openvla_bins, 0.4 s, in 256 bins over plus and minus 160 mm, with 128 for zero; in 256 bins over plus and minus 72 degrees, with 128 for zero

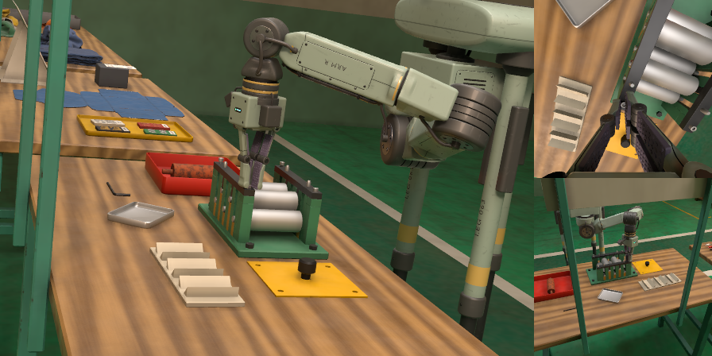R -32 -1 1566, -13 97 22, 78 -4 63, 5. Base. Camera 474, 13 -97 -22

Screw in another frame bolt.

128 128 129 117 214 148 15 128 128 128
